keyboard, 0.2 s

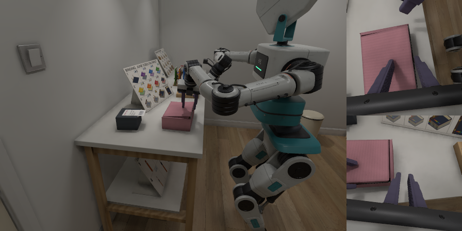R 142 374 1100, -54 82 20, 37 2 93, 18. L 91 395 968, 1 91 42, 98 7 -18, 52. Base. Camera 1289, 0 42 91, 100 -1 0

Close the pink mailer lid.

L> f4 k1 l7 x1
